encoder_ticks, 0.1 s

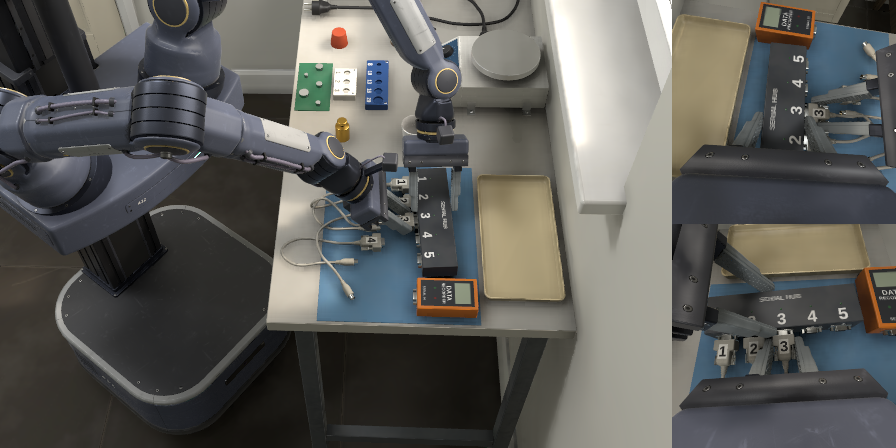R joints -27 76 13 82 67 -22 91, 536 205 23, 50 40 -77, 63 -77 1, 30. L joints 16 48 -8 91 44 31 68, 566 258 38, 36 -45 -82, -77 -63 1, 60. Torso joints 501. Base. Camera 1016 -516 1189, -39 44 -81, 78 63 -3
1743,2908,2201,2984,2809,1801,3080,30,2230,2599,1954,3084,2552,2398,2823,60,501,0,0,2048

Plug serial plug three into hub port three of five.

1749,2903,2206,2995,2791,1799,3092,21,2229,2599,1955,3086,2555,2388,2823,50,501,0,0,2048
